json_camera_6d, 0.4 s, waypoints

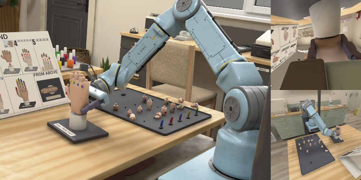R -197 47 1183, -73 49 -48, 65 27 -71, 55. Base. Camera 466, 10 -96 -27
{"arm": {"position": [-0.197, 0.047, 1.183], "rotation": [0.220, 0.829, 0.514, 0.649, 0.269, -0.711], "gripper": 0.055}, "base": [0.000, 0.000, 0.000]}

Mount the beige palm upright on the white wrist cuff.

{"arm": {"position": [-0.200, 0.060, 1.188], "rotation": [0.219, 0.828, 0.517, 0.646, 0.274, -0.712], "gripper": 0.047}, "base": [0.000, 0.000, 0.000]}
